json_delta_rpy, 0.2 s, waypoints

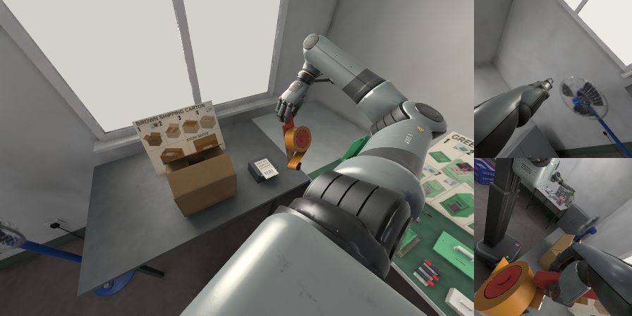R 341 -589 346, 0 -1 -100, 16 99 -1, 16, tips 16 30 123, 25 63 124, 6 62 124, -13 56 119. L 320 484 354, 64 12 -76, -75 -14 -65, 28, tips 58 -103 74, 33 -143 96, 6 -153 101, -22 -144 97. Base. Head -45 48. Camera 99 -56 713, 48 -47 -74, -71 -71 0

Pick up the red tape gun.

{"right": {"position": {"x": 3.3, "y": -0.9, "z": -0.1}, "rotation": {"roll": 0.0, "pitch": 0.7, "yaw": 0.0}, "grip": 0.01, "thumb": {"thumb_x": 5.2, "thumb_y": 35.7, "thumb_z": -16.9}, "index": {"index_x": -2.0, "index_y": -19.3, "index_z": -8.2}, "middle": {"middle_x": 0.0, "middle_y": -11.3, "middle_z": -4.1}, "ring": {"ring_x": 0.0, "ring_y": -1.4, "ring_z": -0.6}}, "left": {"position": {"x": 6.3, "y": -0.9, "z": -1.0}, "rotation": {"roll": 0.0, "pitch": 0.3, "yaw": 0.0}, "index": {"index_x": 0.1, "index_y": 0.8, "index_z": 0.6}, "ring": {"ring_x": -0.3, "ring_y": 0.5, "ring_z": 0.4}}, "base": {"forward": -4.2, "left": 0.0, "turn_left": 0.6}}
